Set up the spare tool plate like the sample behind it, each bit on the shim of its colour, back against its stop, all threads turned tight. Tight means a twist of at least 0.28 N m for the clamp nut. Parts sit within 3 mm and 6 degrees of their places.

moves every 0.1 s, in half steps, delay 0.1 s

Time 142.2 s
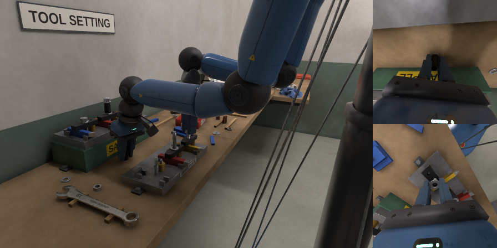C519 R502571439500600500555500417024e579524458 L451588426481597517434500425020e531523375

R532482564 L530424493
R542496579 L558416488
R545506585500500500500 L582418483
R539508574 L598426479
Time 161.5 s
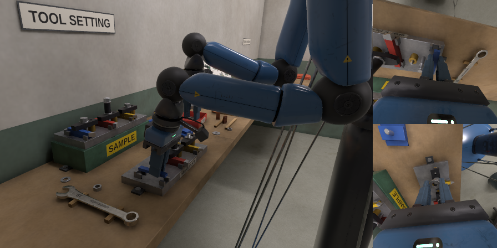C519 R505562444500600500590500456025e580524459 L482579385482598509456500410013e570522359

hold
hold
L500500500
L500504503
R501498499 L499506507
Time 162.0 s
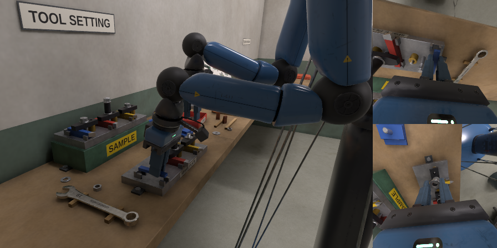C519 R505562443500600500590500456025e580524459 L482579385482598509456500410013e570522359

L499506507
L500508503
L501508501
R500500500 L503504503
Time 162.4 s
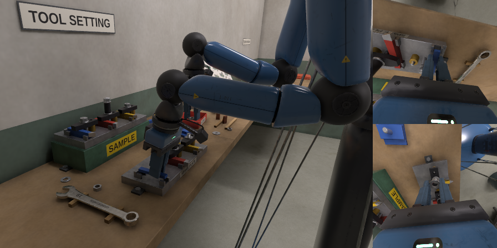C519 R505561443500600500590500456025e580524459 L481581386482598509456500410013e569522359

L501502501
L500500497
L499502496
L500502500
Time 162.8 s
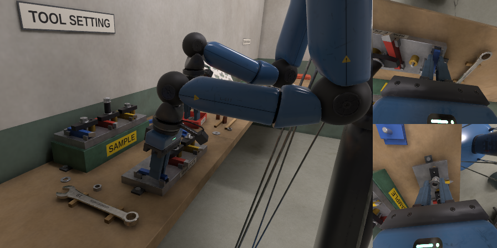C519 R505562443500600500590500456025e580524459 L482582386482598509456500410013e569522359

L499504501
L499506501
L497508503
L499510501
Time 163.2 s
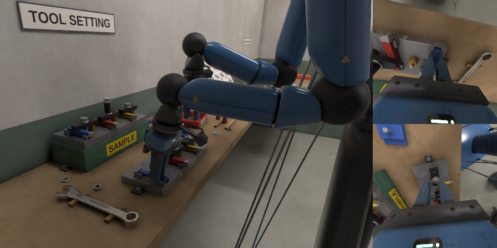C519 R505562443500600500590500456025e580524459 L481583386482598509456500410013e569523359

L500510500
L500508500
hold
hold
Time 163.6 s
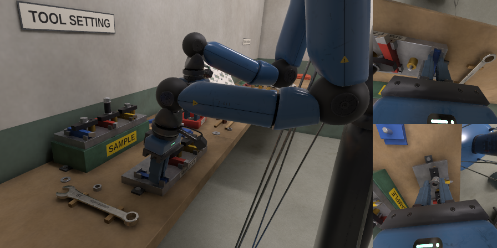C519 R505562443500600500590500456025e580524459 L481585386482598509456500410013e568523359

L501500499500500500510
L501500499500500500507
L500500500
hold
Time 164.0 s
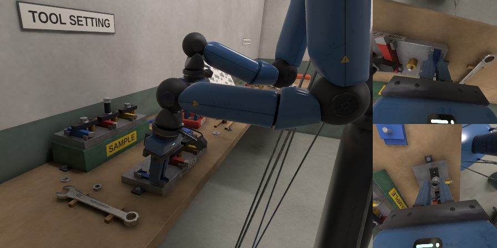C519 R505562443500600500590500456025e580524459 L481585386481598509456500410013e569523359

hold
hold
hold
hold
L504486499
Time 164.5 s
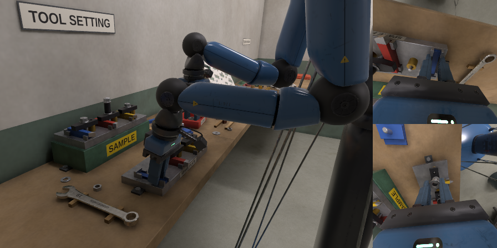C519 R505562443500600500590500456025e580524459 L481585386481598509456500410020e569523359

L506470497500502500500
L506450497500506500500
R499498499 L501434499499514499503
R494498489 L496434499497530497500
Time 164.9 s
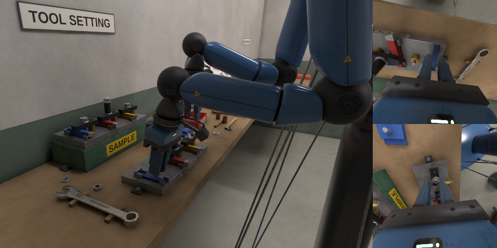C519 R505562443500600500590500456025e580524459 L482577386482598510453500412020e570522359

R487496476 L487446499496548496500
R475492452 L479468496493566496500
R465488431 L475488494490580496500
R458488418 L473500493489586497500
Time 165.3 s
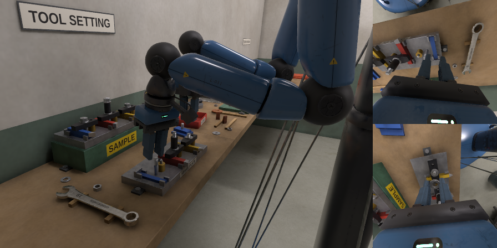C519 R501560436500600500590500456025e576523457 L479567385489599511421498438023e564524361

R459490416 L473502493490586499500
R466496429 L477504494490582501500
R476504448 L480504494490580504500
R489512472 L477506494490582504500
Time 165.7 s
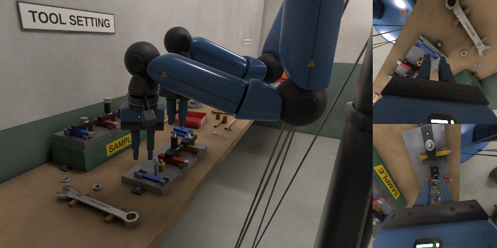C519 R492559419500600501590500456025e565520450 L473568384496600509400496498023e554525364

R496514490 L473506493491582506500
R500510500 L475506494493574507500
L476504496494562506500
R500500500 L482504496496544504500
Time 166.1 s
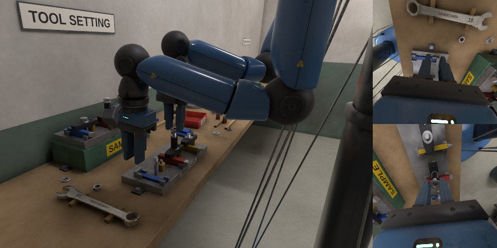C519 R491562417500600500590500456025e563519448 L468569383496600505416493553023e548525365

L487502496497526503500
hold
hold
L501500501
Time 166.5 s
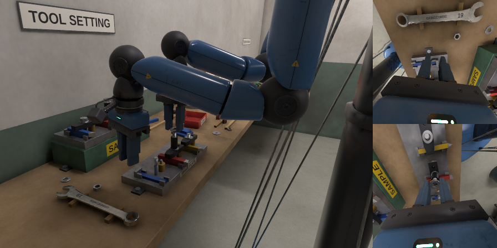C519 R491562417500600500590500456025e563519448 L465570382495600504426493567023e546525365

hold
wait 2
R500502500
R500504500
R501506501
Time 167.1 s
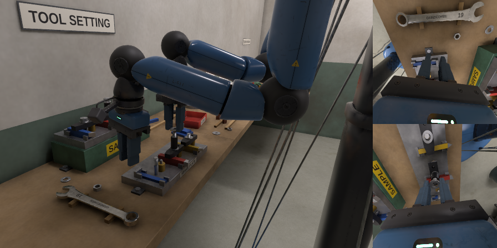C519 R491562417500600500590500456025e563519448 L465570382495600504426493567023e546525365

R501508501
R500510500
R500512500
R500512500
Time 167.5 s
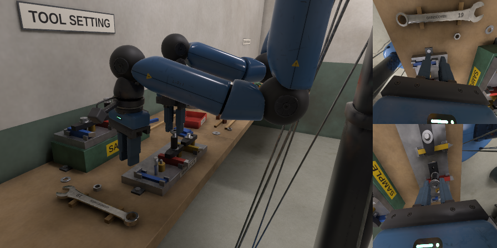C519 R491564417500600500590500456025e564519448 L465570382495600504426493567023e546525365

R501510499
R501510499
R500510500
R500506500
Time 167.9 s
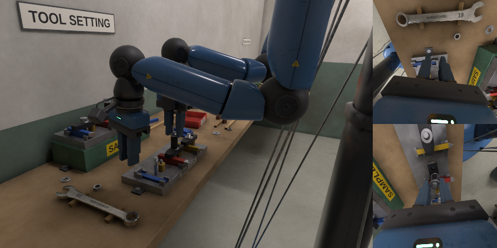C519 R491566417500600500590500456025e564519448 L465570382495600504426493567023e546525365

hold
hold
R500500500499500499510
R500500500499500499508
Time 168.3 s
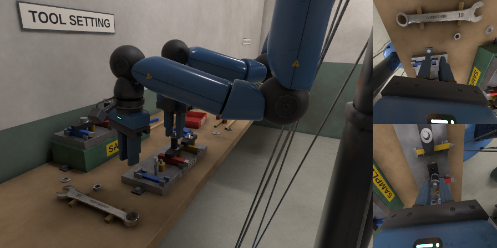C519 R491567417500600500590500456025e564519448 L465570382495600504426493567023e546525365

R500500500500500500500
hold
hold
hold
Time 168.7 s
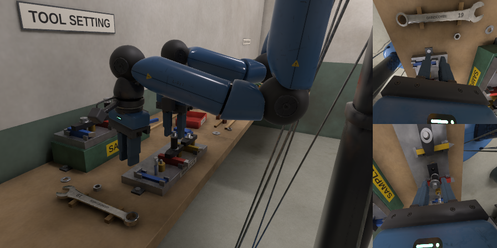C519 R491567417500600500590500456033e564519448 L465570382495600504426493567023e546525365

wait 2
R501486501
R504470507
R515462530500502500500
R531464557499506501494
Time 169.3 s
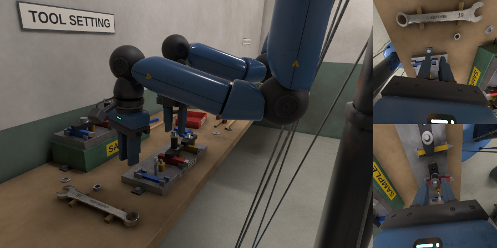C519 R492563418500600500590500455033e564519449 L465570382495600504426493567023e546525365

R548474585500510503500
R559488605500512503500
R559500616500516503500
R553506619501516501500
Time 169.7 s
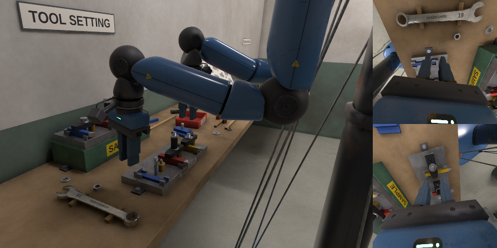C519 R503558437498600499586501448027e576523456 L465570382495600504426493567023e546525365

R545512622501516499500
R535520623501516496500
R523526626503518494500
R515528626501516496500
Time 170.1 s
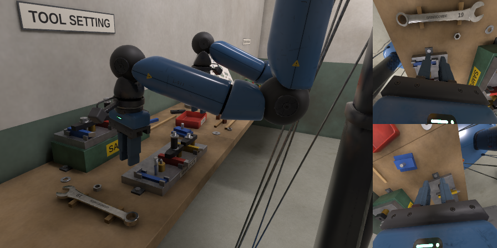C519 R512561464499600499579500438027e589525462 L466570382495600504426493567023e546525365

R509530623501514499500
R505530616503514500500
R504524598503510500500
R502520576501506499500
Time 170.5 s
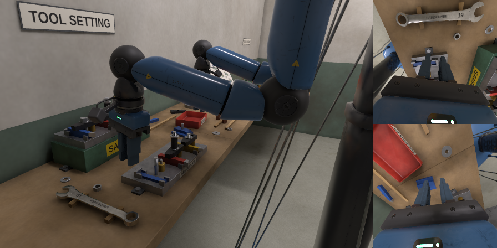C519 R514567489500600499571500430027e588525464 L465570382495600504426493567023e546525365

R500514551503504500500
R500508531503504500500
hold
R501500504
